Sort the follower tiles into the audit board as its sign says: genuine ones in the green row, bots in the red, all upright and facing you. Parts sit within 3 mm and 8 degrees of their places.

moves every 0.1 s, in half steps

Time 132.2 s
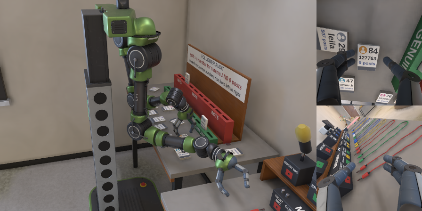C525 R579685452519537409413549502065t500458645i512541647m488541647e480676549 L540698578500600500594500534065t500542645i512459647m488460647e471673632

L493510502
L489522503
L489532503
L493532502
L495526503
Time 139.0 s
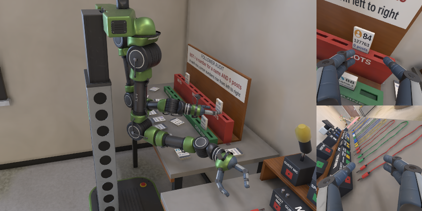C525 R579685452519537409413549502065t500458645i512541647m488541647e480676549 L578669582583530546553480418065t500542646i512459647m488459647e467674635

L490530405428444540500
L496534406430444542500
L500536409430444542500
L504538410430444542500
L507540413430444542500
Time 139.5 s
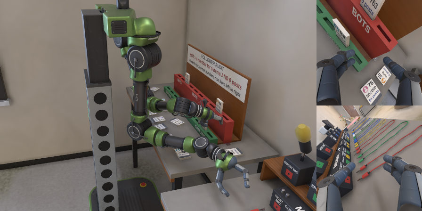C525 R579685452519537409413549502065t500458645i512541647m488541647e480676549 L577677563549573547586469459065t500542646i512459647m488459647e484663611

L510544416428444542500
L510550416428444542500
L512556418430444542500
L510566424435448540500
L508570436442454533500
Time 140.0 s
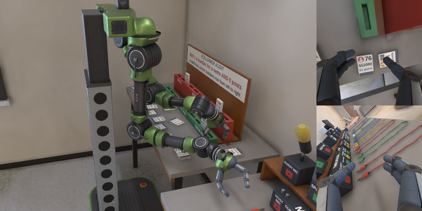C525 R579685452519537409413549502065t500458645i512541647m488541647e480676549 L578689546511598517599488506065t500542646i512459647m488459647e498649600

L503562455459468523500
L499544477
L498524491
hold
hold
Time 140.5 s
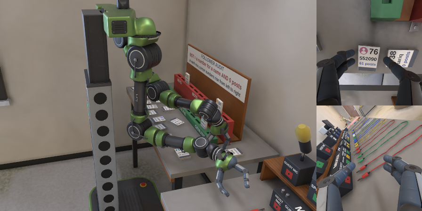C525 R579685452519537409413549502065t500458645i512541647m488541647e480676549 L579698539500600500598500521065t500542646i512459647m488459647e502645599

hold
hold
hold
hold
hold
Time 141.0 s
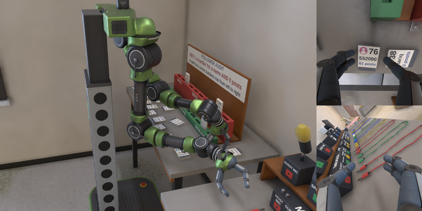C525 R579685452519537409413549502065t500458645i512541647m488541647e480676549 L579698539500600500598500521065t500542646i512459647m488459647e502645599

hold
L496512501500502498500
L494524501
L494532501
L494532501
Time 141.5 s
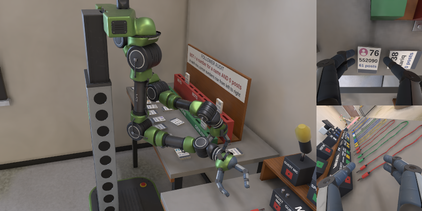C525 R579685452519537409413549502065t500458645i512541647m488541647e480676549 L578701539500600500598500520065t500542646i512459647m488459647e502646599

L496526501
L498520501
hold
L498504501
hold
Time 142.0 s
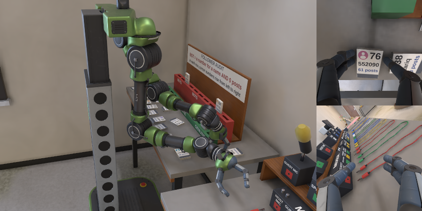C525 R579685452519537409413549502065t500458645i512541647m488541647e480676549 L578705539500600500598500520065t500542646i512459647m488459647e502646599

hold
R498488485505506495500 Lt500495500i500505500m500505500
R498476467513516489500 L498500500
R498462434528536478500 Lt500495500i500505500
R496454406541552467500 Lt500496500i500505500m500505500
R497452394549564459500 Lt500499500i500501500m500501500
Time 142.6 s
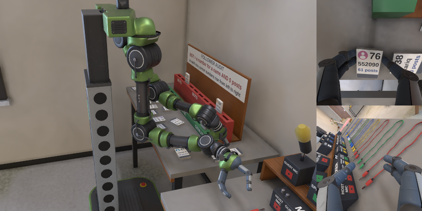C525 R579681444509547412420556521065t500458645i512541647m488541647e488676544 L578705539500600500598500520057t500537646i512463647m488463647e502645599

R497452394553568453500 Lt500493499i500506500m500505500
R497450404552572449500 Lt500486497i500511498m500510498
R499448413550572448500 L498496501t500482496i500514498m500514498
R500442424548572446500 L497482503t500486497m500512498
R504438433548572446500 L496458509503504497500m500512498
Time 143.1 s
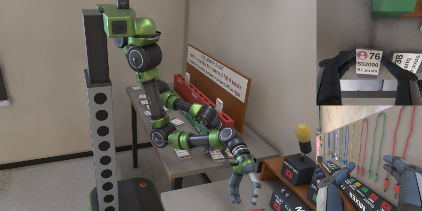C525 R579673425493575434463559572065t500458645i512541647m488541647e512670524 L578704539500600500598500520053t500534645i512464646m488464646e502646599

R506430442546572446500 L485420529517516488500t500488498i500512499m500511499
R506424450546574446500 L470390554534528478500t500489498i500511498m500510499
R506414458544574445500 L454382579551540469500t500490498m500509499
R507408465544574447500 L441392597562548464500i500510499
R509406473543574449500 L437412606570552460500t500491499i500509499m500508499
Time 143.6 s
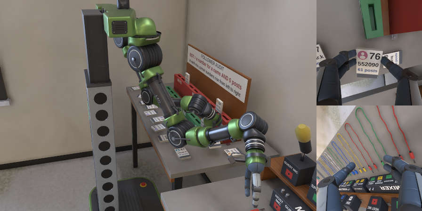C525 R581659415500593464525535591065t500458645i512541647m488541647e530654503 L573686550517596521599483499053t500534645i512464647m488464647e493655604

R507410481540570454500 L435432612574554459500
R505430489534558463500 L437450614575554457500
R501452494523542473500 L438462617575556457500
R500474498514524485500 L442474618575556457500
R498486501 L446482620575556455500m500507499
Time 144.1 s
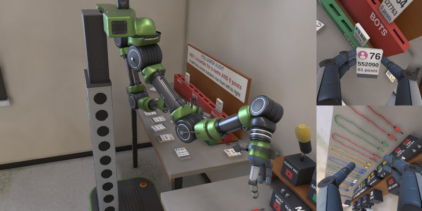C525 R583646412514598482562506578065t500458645i512541647m488541647e537640490 L562675572555568548581469451053t500535645i512464647m488464647e472671623

L451492622575556455500i500508499
L459500624575556455500
L471510627575556455500t500491499
L485520628573554456500
L504534618563548462500
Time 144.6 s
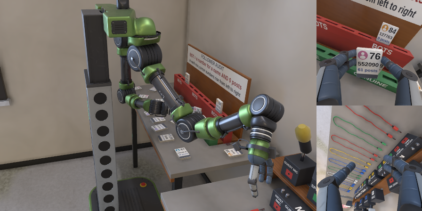C525 R582646412514598484563504577065t500458645i512541647m488541647e537639489 L557675597588521543547484413053t500535645i512464647m488464647e449676658

L520542602550538471500
L524540568533526483500
L521532538518514492500
L513518515
Lt500492498
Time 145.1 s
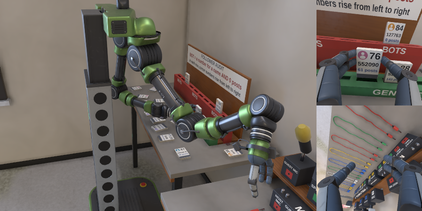C525 R583646412514598483563504578065t500458645i512541647m488541647e537639489 L561681610596500529529500404053t500535646i512464647m488464647e436673665

hold
hold
Lt500491499
hold
L500500502i500509499
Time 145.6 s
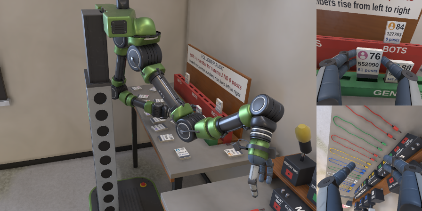C525 R583646412514598483563504578065t500458645i512541647m488541647e537639489 L561681610596500529529501404054t500535645i512464647m488464647e436673665

L500508500
L500518500500500498500
L500528500
L498532500
L498528500
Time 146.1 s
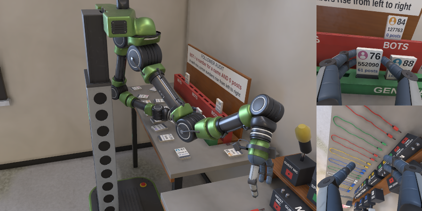C525 R583646412514598483563504578065t500458645i512541647m488541647e537639489 L562685610596500529529501404053t500535645i512464647m488464646e436673665

L498524500
L498516501
hold
hold
hold
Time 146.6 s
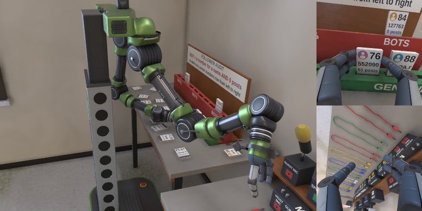C525 R582646412514598483563504578065t500458645i512541647m488541647e537639489 L562688610596499529529500404053t500535645i512464647m488464646e437673664

hold
L500504502t500494499i500506499m500505499
Lt500498500i500502500m500502500
Lt500501500i500499500m500499500
L496502501t500502500i500498500m500498500
L482498498t500503500i500497500m500497500
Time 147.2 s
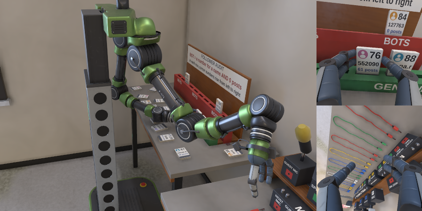C525 R583646412514598483563504578065t500458645i512541647m488541647e537639489 L562688610596499529529500404057t500537646i512463647m488463647e437673664

L467486492496502499500t500504500i500496500m500496500
L450448494484512498500t500505500
L442406494468524496500
L443376480454538501500
L449364455447552506500
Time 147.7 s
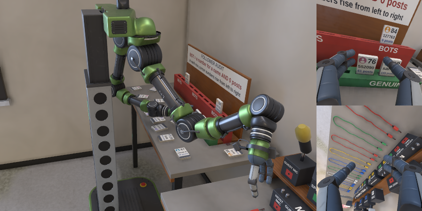C525 R582646412514598483563504578065t500458645i512541647m488541647e537639489 L554677608598502519519487403065t500542645i512459647m488459647e430670671

L457368425447562514500
L458378403450568519500
L454400388460570529500
L447426380472572540500
L443466387487566554500
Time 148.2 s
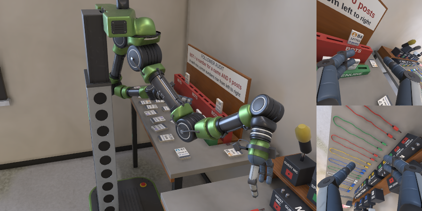C525 R583646412514598483563504578065t500458645i512541647m488541647e537639489 L545655588594516472481456412066t500542645i512459647m488459647e427670670

L444502402500558568500
L448536427514542578500
L454562452523528584500
L459578475530510586500
L460588494534498587500
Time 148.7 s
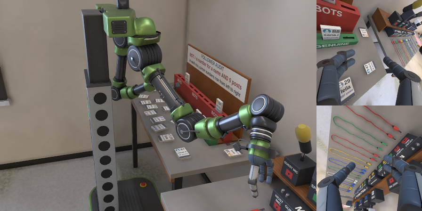C525 R583646412514598483563504578065t500458645i512541647m488541647e537639489 L534662573563560451481451415066t500542645i512459647m488459647e439674661

L461592509539486586500
L459596517541478582500
L456598520546472579500
L453602517548468574500
L454600511546472565500
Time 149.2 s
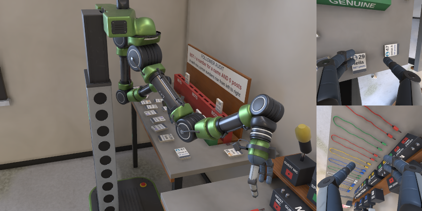C525 R583646412514598483563504578065t500458645i512541647m488541647e537639489 L526683575523595480515476404066t500542645i512459647m488459647e452676652

L457596506542476554500
L468574503529486534500
L481550502516492518500
hold
L496510501
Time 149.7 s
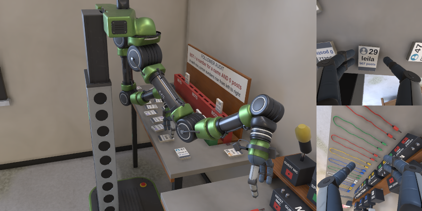C525 R583646412514598483563504578065t500458645i512541647m488541647e537639489 L520697576500600500529500404066t500542645i512459647m488459647e457676648

hold
hold
hold
L498500501
L498502501
L496514501500502500500
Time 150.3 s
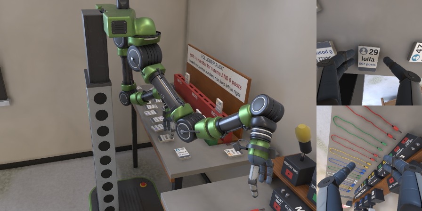C525 R583646412514598483563504578065t500458645i512541647m488541647e537639489 L520698576500600500529500404066t500542645i512459647m488459647e457676648

L496526501
L496534501
L496534501500502500500
L498528501
L498522501
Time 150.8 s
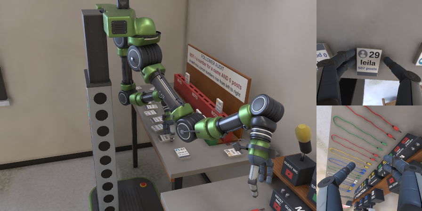C525 R583646412514598483563504578065t500458645i512541647m488541647e537639489 L519704576500600500528500404066t500542645i512459647m488459647e455676650

hold
hold
hold
R500502510 Lt500496500i500504500m500504500
R501506523500496500500 L496502501t500495500i500505500m500505500
R503514548501490502500
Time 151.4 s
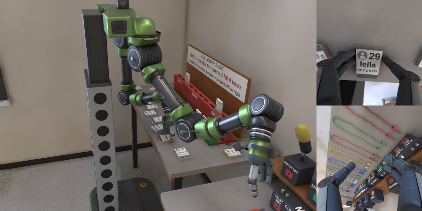C525 R583646413514598483563504578065t500458645i512541647m488541647e537640490 L519705576500600500527500404062t500540645i512460647m488461647e455676650

R506520569501484502500 Lt500495500i500505500m500505500
R507526588501482504500 Lt500495500i500505500m500505500
R510530601503480505500 Lt500499500i500501500m500501500
R509532605503478505500 Lt500492498i500506499m500506499
R511532608503476505500 L498498501t500485497i500511498m500511498
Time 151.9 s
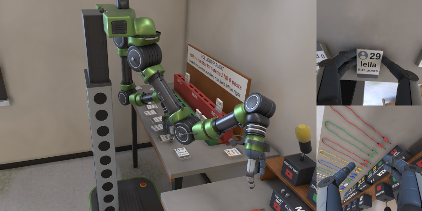C525 R585652430513598486553505585065t500458645i512541647m488541647e536649500 L519705576500600500527500404056t500536645i512463646m488464646e455676650

R509532607503476505500 L500484502t500482496i500514498m500514498
R509532607503478505500 L502466509t500485497i500512498m500513498
R509532607503478505500 L507440545500504498500i500512498
R511532608503478505500 L516422586501506496500t500488498i500511499
R511532608503478505500 L525416624501508494500t500489498i500510499m500511499
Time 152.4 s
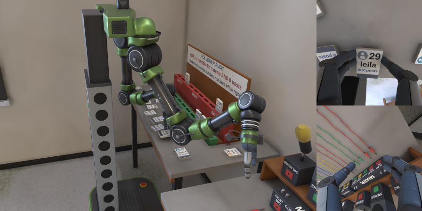C525 R587659451512599490538505592065t500458645i512541647m488541647e532658512 L520697582501600500526500403053t500534645i512464646m488465646e455676650

R510530610503476505500 L531422642500510492500i500509499m500510499
R509532607503476505500 L534432653500512490500t500490499
R509532607503476505500 L537444659499514487500
R509534605503478505500 L536454663498514485500t500491499i500508499m500509499
R511534608503478505500 L535464665494514482500
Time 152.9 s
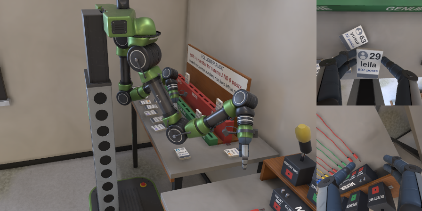C525 R590665473510599493523505597065t500458645i512541647m488541647e528664524 L528684611508600498518497402053t500535645i512465646m488465647e451676651

R511534608503478505500 L533472667493514478500m500508499
R511534608503478505500 L529480668490512473500i500507499
R509536605503478505500 L525484667490508467500
R509536605503476505500 L519488663487504460500
R509536605503476505500 L516492661487498453500
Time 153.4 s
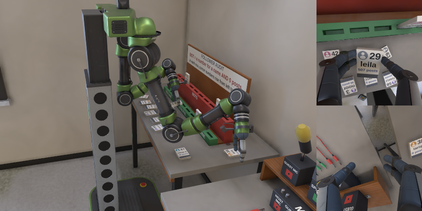C525 R592673494507600495508504600065t500458645i512541647m488541647e523668534 L535680644526596490510487401053t500535645i512465646m488465647e448676648

R509536605503478505500 L510492659487494445500
R511538606503478505500 L505492662491492436500
R509540605503478505500 L499490664497490427500
R510542603503478505500 L490486666506488419500
R510544603503478505500 L480484664513486413500
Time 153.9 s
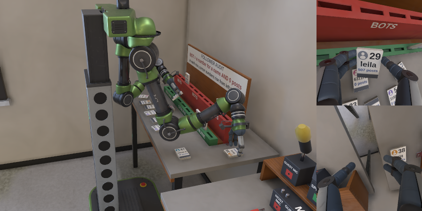C525 R594681515504600498492503600065t500458645i512541647m488541647e518671541 L537678675564575486505477403053t500535645i512464646m488465647e448675642

R510544601503478505500 L471484651522478413500
R510546601503478505500 L463488633527470414500
R509550597503478503500 L459496609535464418500
R509552591503480503500 L460506587538458421500
R507550574501484502500 L474526557540458431500
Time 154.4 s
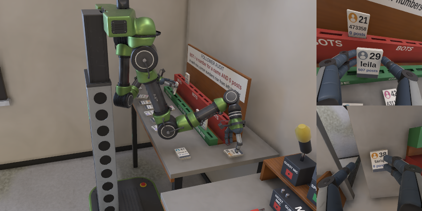C525 R597690535501600499477501597065t500458645i512541647m488541647e514672546 L532675701596528510513490401053t500535645i512464646m488465647e449674632

R505546555501488502500 L490544531534462445500
R503536532 L503544513525472465500
R501526515 L509532506
L507518504
hold
